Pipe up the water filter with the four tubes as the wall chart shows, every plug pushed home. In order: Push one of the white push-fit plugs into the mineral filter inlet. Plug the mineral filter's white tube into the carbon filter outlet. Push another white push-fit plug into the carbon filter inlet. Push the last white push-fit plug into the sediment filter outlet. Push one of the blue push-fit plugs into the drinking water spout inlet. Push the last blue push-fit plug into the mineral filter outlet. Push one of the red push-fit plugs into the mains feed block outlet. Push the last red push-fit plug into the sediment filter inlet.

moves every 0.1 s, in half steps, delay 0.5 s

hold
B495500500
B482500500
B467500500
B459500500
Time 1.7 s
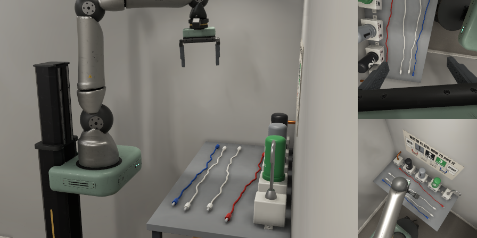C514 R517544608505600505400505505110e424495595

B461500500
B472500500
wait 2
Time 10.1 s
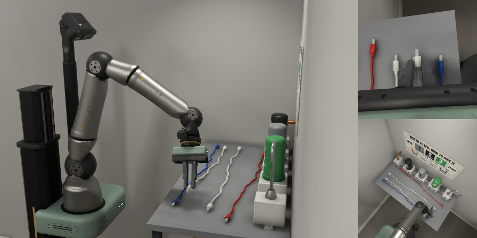C514 R508631548500585447402510516013e429542598

R555480542498450506500
R552490537498450506500
R551508530499450502500
R546522526500448500500
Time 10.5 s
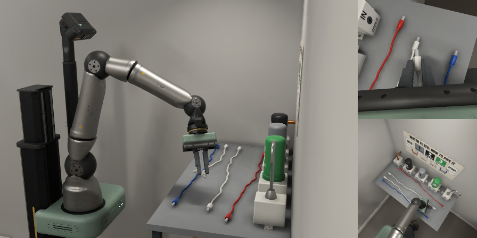C514 R521625558514585450402504478013e429542599

R543528523500448500500
R545530523500450500500
R545532522501450498500
R543532521501450498500
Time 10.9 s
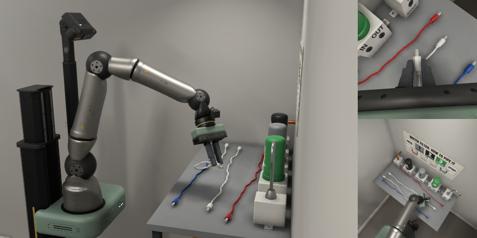C514 R533623566529585457418500443013e430543599

R546536515500456500500
R548540508500464500500
R540538500500476500500
R529530496500488500500
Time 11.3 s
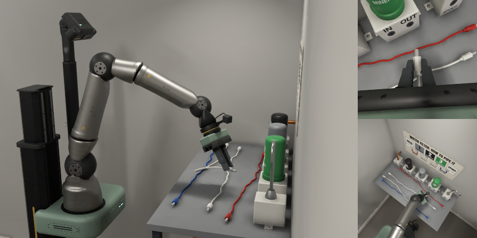C514 R543630571544585472446500416013e434544597

R516516498
R503506497500498500500
hold
hold
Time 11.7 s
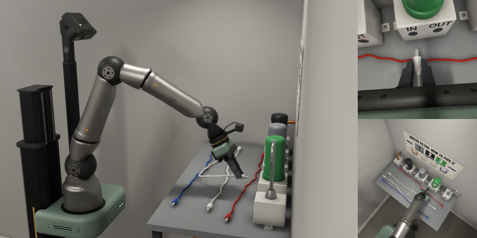C514 R552638573550585484471500404013e443547592

R511500498
R521500495502500501500
R522502493
R517500494
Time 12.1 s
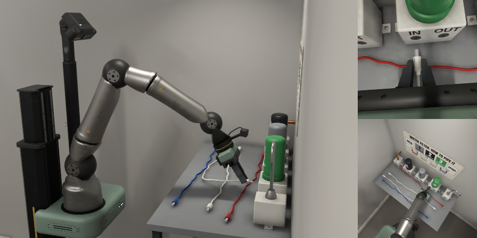C514 R554640573550585486473500404013e445549591

R517500496
R516498498
R517500496
R519500494
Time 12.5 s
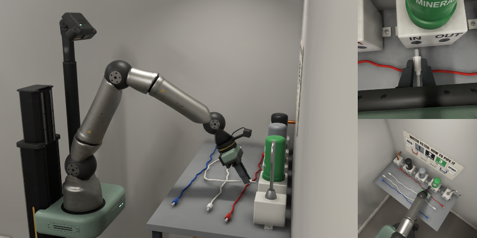C514 R557640572550586486473500404013e447550590

R526500493
R531500492
R531502492
R526500493
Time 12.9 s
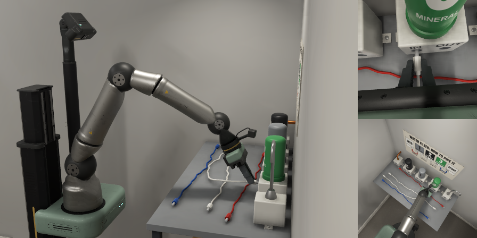C514 R561640571549586486473500404013e451552589

hold
hold
R517500496
R507500498
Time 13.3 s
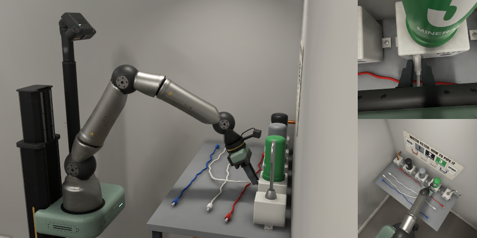C514 R564640570547587487473500404013e454553588

R502500501
R499500502
hold
hold
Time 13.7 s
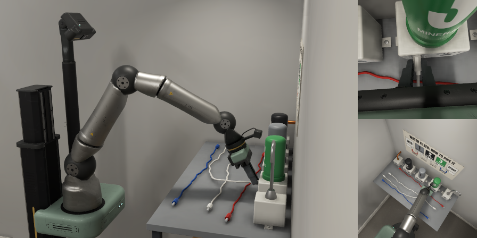C514 R564640570547587487473500404013e454553588

R500500500500500500513
hold
R501500498
R500496500
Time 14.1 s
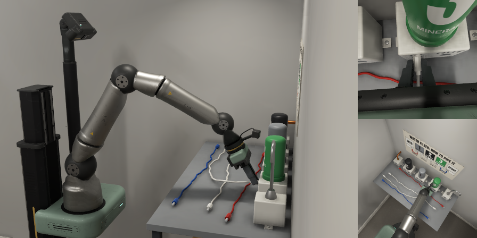C514 R564640570549586486473500404013e453553588

R494480504500498500500
R485460516500496500500
R481454544498486499500
R483458577499476497500
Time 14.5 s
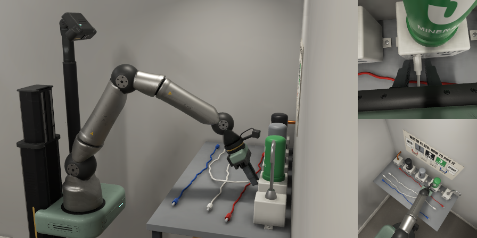C514 R564640570549586486473500404026e453553588

R490476605501466498500
R493494619501460498500
R495502626501458498500
R495502626501458498500
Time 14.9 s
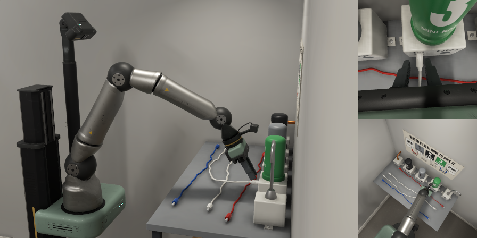C514 R561633575550586488478500402026e448550590

R495504626501456498500
R493504626501456496500
R493502626501458496500
R493502626501458498500
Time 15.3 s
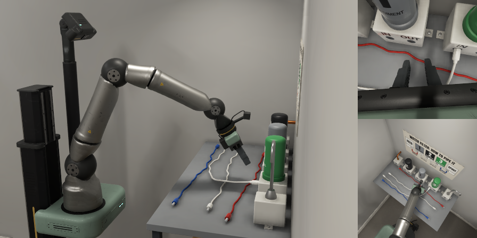C514 R559630600553585503506500400026e444548592

R493502626503458499500
R490502627503458499500
R490502627503458497500
R491502625503456497500
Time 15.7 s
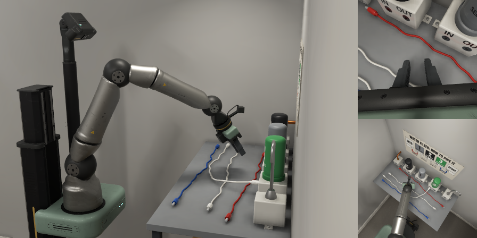C514 R558631628551583521538500408026e447549594

R490502622503456499500
R490502622503458499500
R489502612503464499500
R491502595503468499500
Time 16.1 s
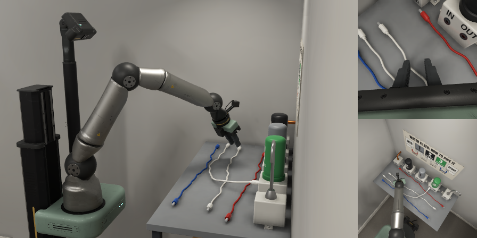C514 R556631653544583535563500422026e453552595

R494502571503476499500
R497502548503484499500
R497498525503490499500
hold
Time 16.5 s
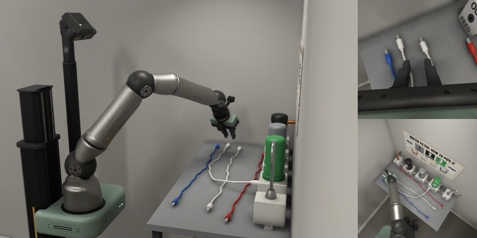C514 R554632680531582549584500446026e464559599

R500500500500500500500
hold
R500502500
R503514503
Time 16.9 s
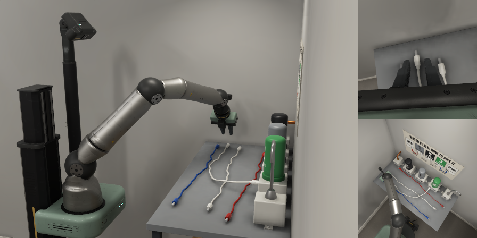C514 R553632695522581555592500462026e473567604

R503528508500498500500
R506544513500496500500
R505552515500496500500
R504554512
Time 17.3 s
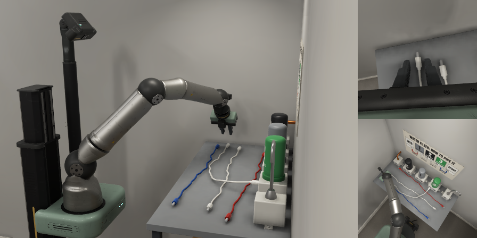C514 R553632695522581555592500462026e473567604

R502544505
R502530501
R500518500
hold
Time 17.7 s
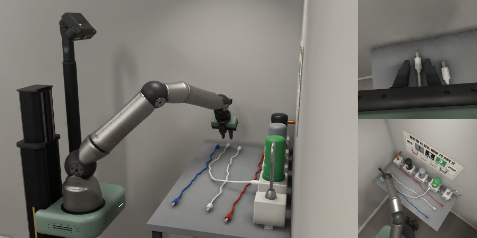C514 R554641697521581555593500464026e477571606

hold
hold
R500500500500500500474
hold
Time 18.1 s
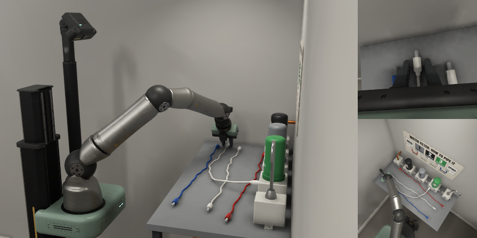C514 R555648698521581555593500464026e479574606

hold
hold
hold
hold
R499478497
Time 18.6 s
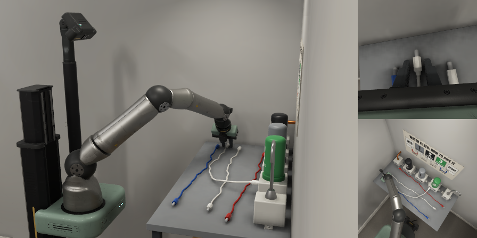C514 R554649698521581555593500464014e479574606

R498452493
R501428481500508500500
R505420465500518500500
R511426442500530500500
R518442424500544500500
R519452415500550500500
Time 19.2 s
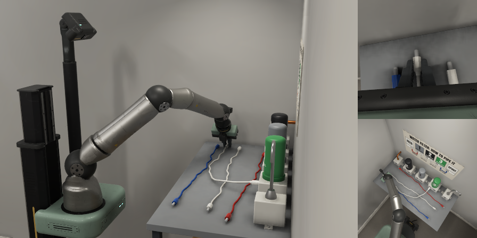C514 R554645697521581555593500464013e478572606

R519454415498550499500
R519458415498550499500
R517462421500550500500
R514478428499550502500
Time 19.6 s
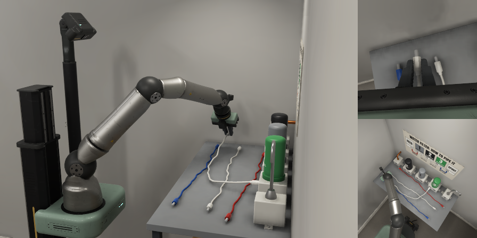C514 R556629687531581551585500448013e466561603

R513496439499552502500
R510508446498552499500
R507512449498550499500
R504514450500550500500
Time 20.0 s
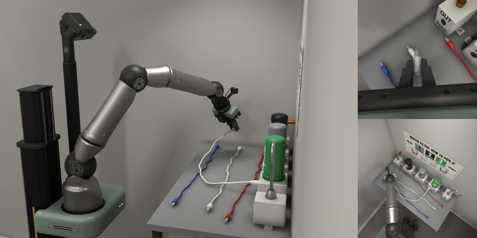C514 R560620669548581535559500419013e454553605

R507520449500550500500
R515538450498548499500
R524560454500544500500
R535572464500532500500
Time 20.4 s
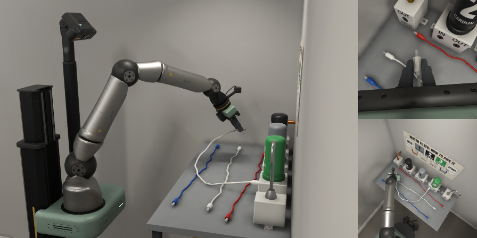C514 R562619657556581517529500404013e449550609

R541570477500520500500
R535556486500512500500
R527536491
R514518497500502500500
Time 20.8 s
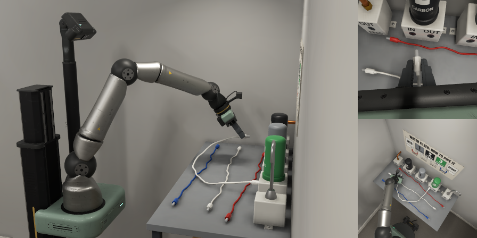C514 R565626644558581493487500401013e451553618

R504506500
hold
hold
R508500497499500497500
